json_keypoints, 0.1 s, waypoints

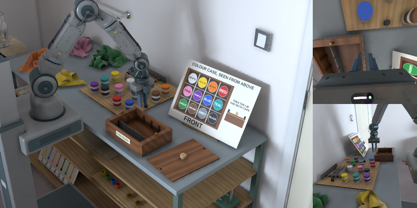R 462 -202 894, 3 0 -100, 100 2 3, 20. Base. Camera -776 -1735 2108, 56 64 -53, 76 -65 0
{"arm": {"points": [457.9, -201.6, 1013.9, 441.5, -202.6, 893.3, 481.6, -201.8, 894.6]}, "base": [0.0, 0.0, 0.000]}

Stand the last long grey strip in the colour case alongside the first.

{"arm": {"points": [537.0, -133.6, 1014.0, 517.2, -134.3, 893.9, 557.4, -133.4, 894.0]}, "base": [-0.2, 0.0, 0.000]}
